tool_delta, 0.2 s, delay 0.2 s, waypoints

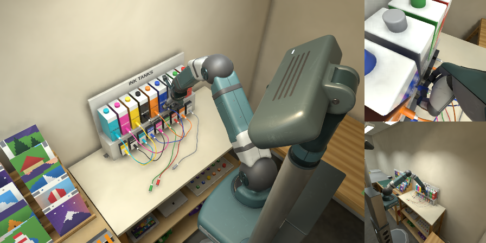R -72 1042 1036, -65 76 -5, 63 57 53, 2, tips 18 34 106, 19 55 109, 6 45 63. Base. Camera 1197, 0 74 68, 100 -1 0

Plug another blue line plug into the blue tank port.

R501500500499500500498t501516490i505480485m500499500 B500500500
